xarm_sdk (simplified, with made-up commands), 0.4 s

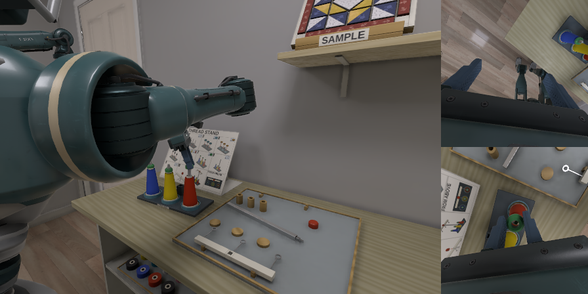R 494 -169 984, 6 -30 -95, -98 -19 0, 29. L 494 308 1231, 0 0 -100, 0 -100 0, 110. Base. Camera -224 -430 1217, 96 20 -22, 20 -98 -1
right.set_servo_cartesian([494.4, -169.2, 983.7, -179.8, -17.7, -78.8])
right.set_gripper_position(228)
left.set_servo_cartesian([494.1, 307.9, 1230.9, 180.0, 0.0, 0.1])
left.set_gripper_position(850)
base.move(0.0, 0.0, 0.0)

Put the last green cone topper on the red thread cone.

right.set_servo_cartesian([494.0, -168.7, 959.8, -179.8, -17.7, -78.8])
right.set_gripper_position(5)
left.set_servo_cartesian([494.1, 307.8, 1230.9, 180.0, 0.0, 0.1])
